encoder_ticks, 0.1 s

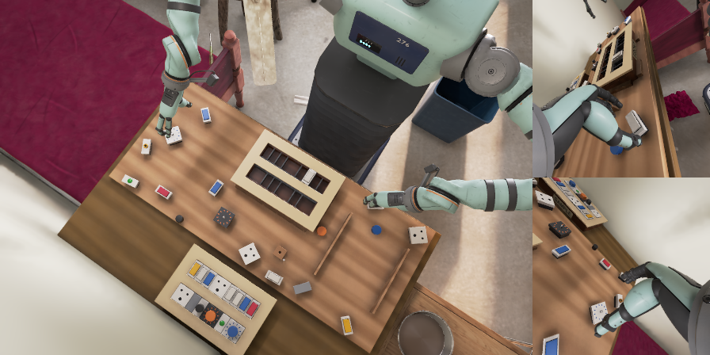R joints -39 137 29 106 96 -31 61, 508 -350 173, 0 0 -100, 100 0 0, 81, tips 13 -10 103, 18 89 104, 3 90 105. L joints 59 88 -71 132 86 -40 15, 380 208 70, 0 0 -100, -54 84 0, 38, tips 13 -4 105, 13 -74 105, 5 -37 62. Torso joints 256. Base. Camera 708 57 1107, -20 -13 -97, -55 83 0
1599,3611,2381,3260,3135,1691,2739,81,13,-10,103,18,89,104,3,90,105,2724,3046,1242,3549,3030,1598,2221,38,13,-4,105,13,-74,105,5,-37,62,256,0,0,2048

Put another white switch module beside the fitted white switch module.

1599,3611,2381,3260,3135,1691,2739,81,13,-10,103,18,89,104,3,90,105,2715,3037,1239,3543,3012,1603,2224,38,13,-4,105,13,-74,105,5,-36,62,256,0,0,2048
